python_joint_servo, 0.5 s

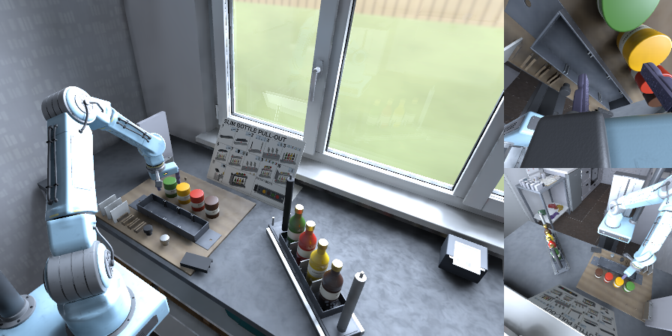R joints -53 48 -33 105 28 46 -80, 503 257 125, 0 0 -100, 91 -42 0, 69. Torso joints 587. Base. Camera -80 -539 886, 69 43 -58, 54 -84 1
arm.servo_j([-0.918, 0.834, -0.574, 1.824, 0.481, 0.802, -1.399])
arm.gripper.move(0.069)
torso.move(0.587)
base.move(0.000, 0.000, 0.000)

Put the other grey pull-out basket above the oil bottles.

arm.servo_j([-0.685, 0.740, -0.286, 2.181, 0.591, 0.348, -1.825])
